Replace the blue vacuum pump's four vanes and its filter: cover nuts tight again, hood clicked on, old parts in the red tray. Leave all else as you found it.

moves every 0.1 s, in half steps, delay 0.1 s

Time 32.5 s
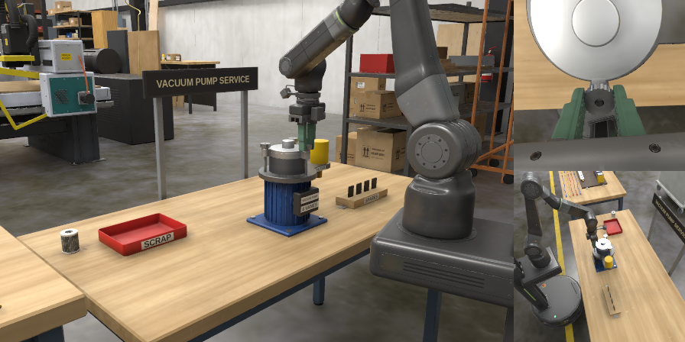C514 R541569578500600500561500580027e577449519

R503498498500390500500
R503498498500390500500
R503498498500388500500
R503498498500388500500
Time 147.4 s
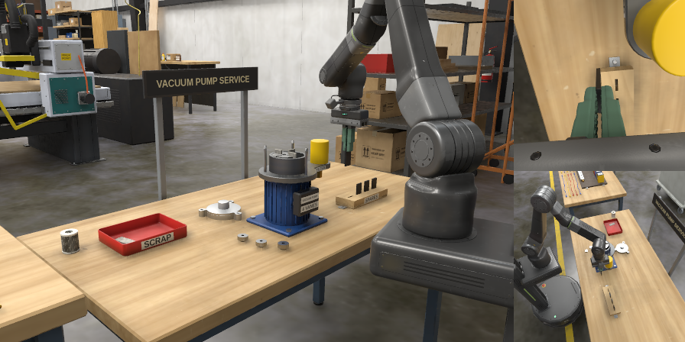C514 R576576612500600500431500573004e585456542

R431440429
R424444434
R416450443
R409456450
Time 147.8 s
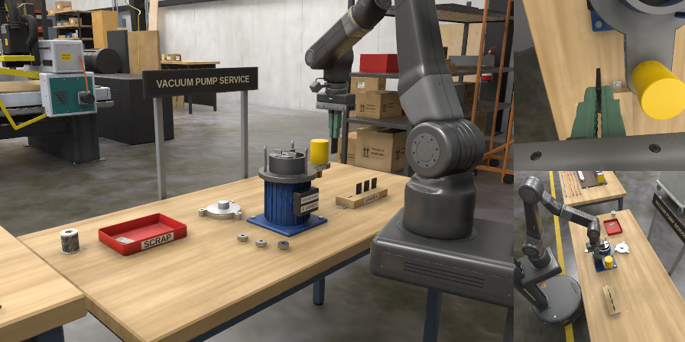C514 R562563597501600500431500573004e584449526

R402462458
R395468466
R391480476
R393494487
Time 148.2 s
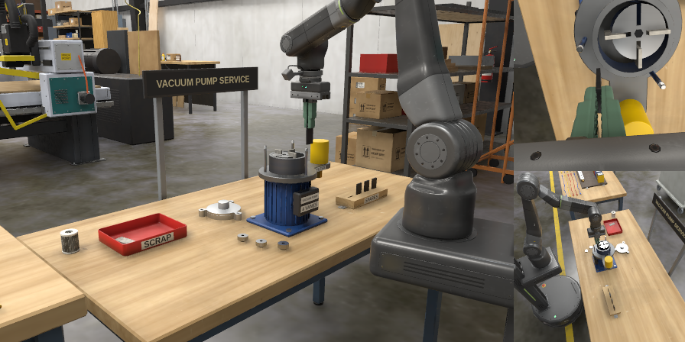C514 R541554588501600500431501573004e580448519

R416514495
R443532500
R472538503
R493536500
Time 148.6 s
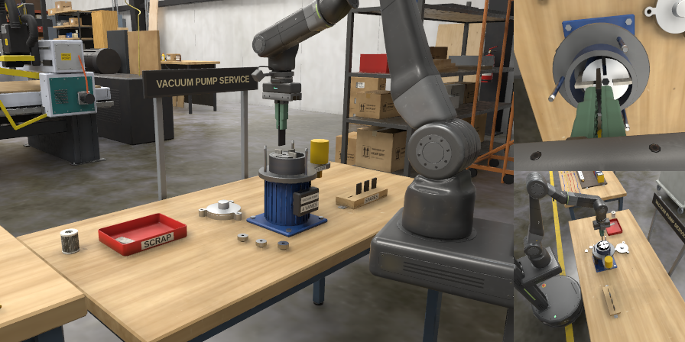C514 R522557586501600500431501573004e570452522

R503520498
R503506498
hold
hold
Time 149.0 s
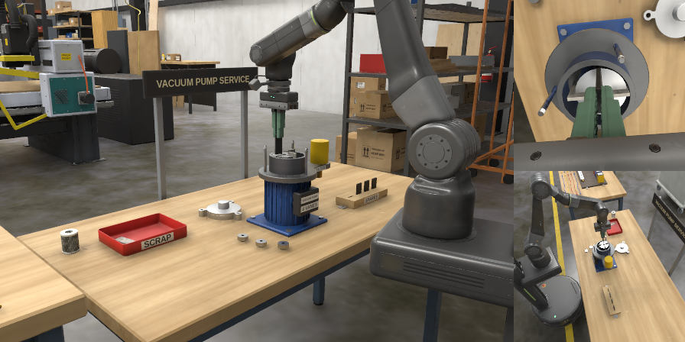C514 R521562586500600500431501573004e568453524

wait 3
R504498499
hold
R502498499
hold
hold
R502500499
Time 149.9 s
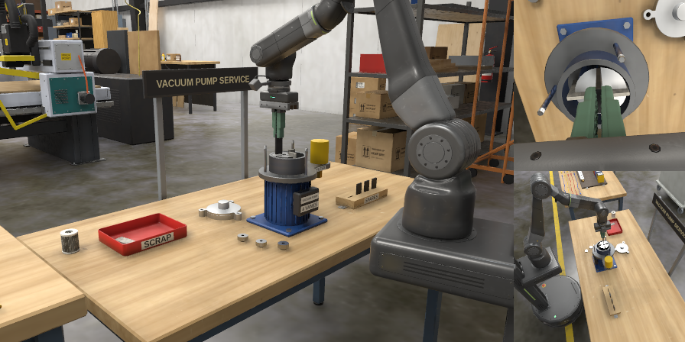C514 R521562587500600500431501573004e568453524

R502504499
R502506499501500502500
R502508499
R502508499
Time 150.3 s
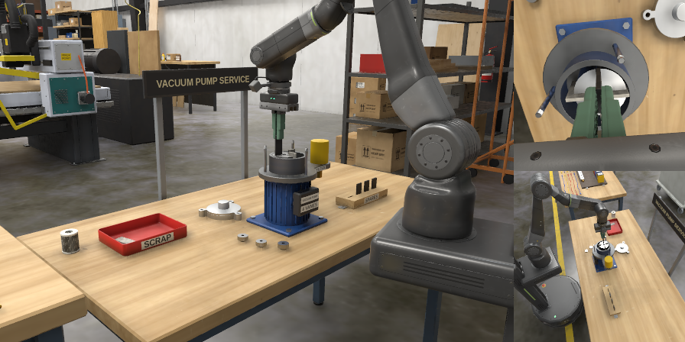C514 R521563587500600500431500573004e568454525

R500508497
R500504497
hold
R502500499
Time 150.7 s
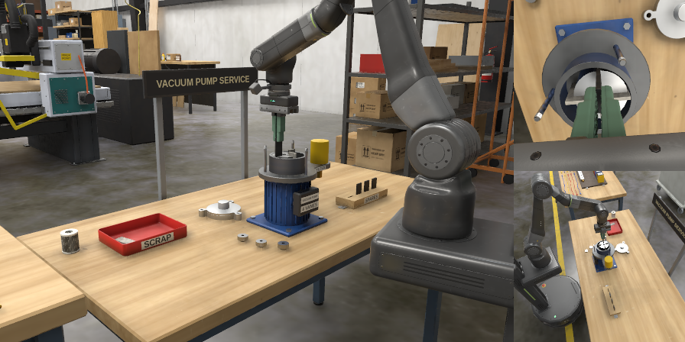C514 R521565587500600500431500573004e567454525

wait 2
R502512499
R502528499
R500534500
R500532500
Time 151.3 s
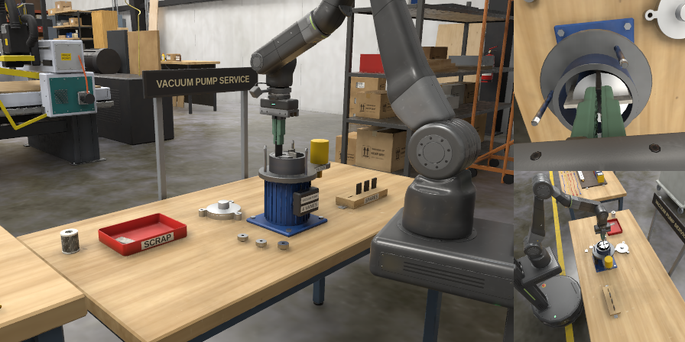C514 R521568587500600500431500573004e566455526

R502530499
R502526499500500500516
R500514500
R500504500
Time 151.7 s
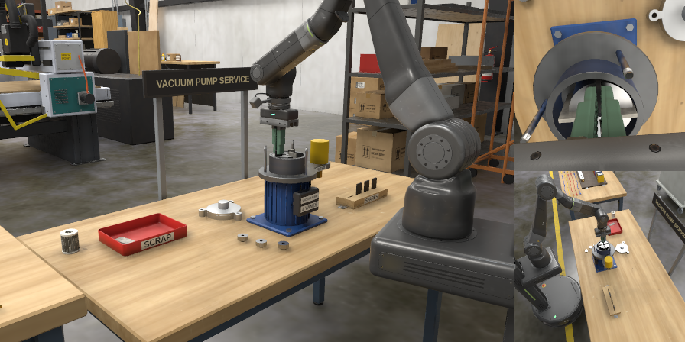C514 R521575587500600500431500573004e563457529

hold
hold
hold
R502498496
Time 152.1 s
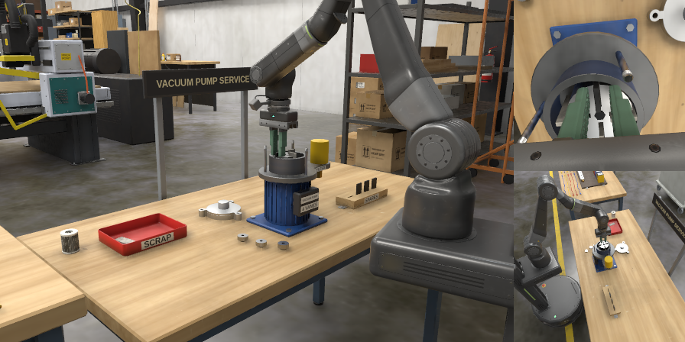C514 R521575587500600500431500573020e562457529

hold
hold
hold
R504484502
R510472507
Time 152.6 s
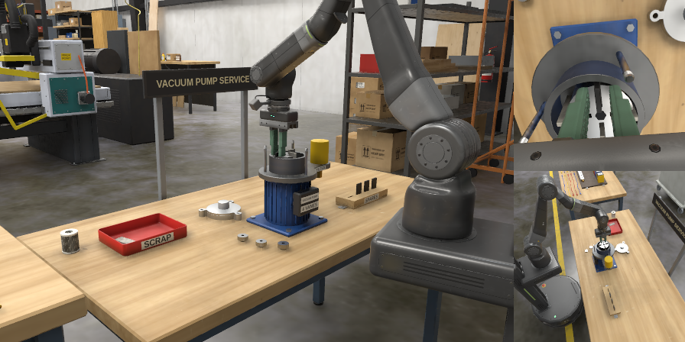C514 R521575587500600500431500573020e563457529

R531474525
R548484542
R546496543
R535506531
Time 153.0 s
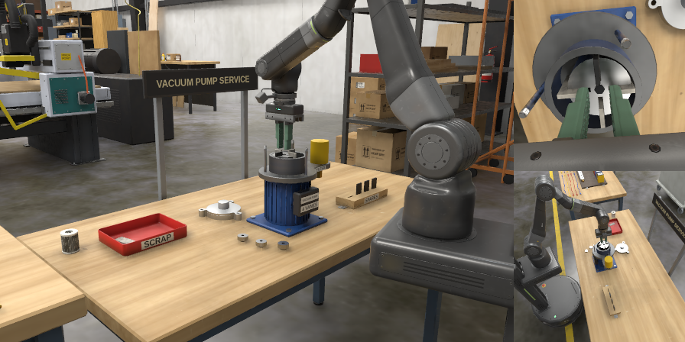C514 R527571592500600500431500573020e567456530

R519518516
R508526504
R502518499
R500506497
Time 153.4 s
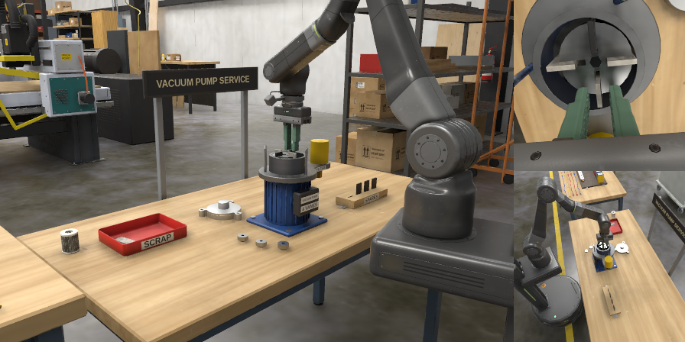C514 R532574597500600499431500573020e567457534

hold
R502498496501500502480
hold
hold
